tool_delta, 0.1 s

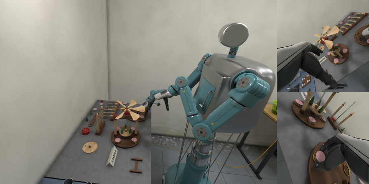R 88 745 1037, 0 100 0, -92 0 -39, 46, tips 15 16 125, 21 77 126, 4 76 125. L 163 482 767, 0 100 0, 100 0 -5, 96, tips 15 12 123, 21 -106 124, 4 -106 125. Base. Camera 784, 3 44 90, 100 -7 0

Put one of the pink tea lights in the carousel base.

R500500500500500500503t500499500i500500500m501505500 L500500500 B500500500
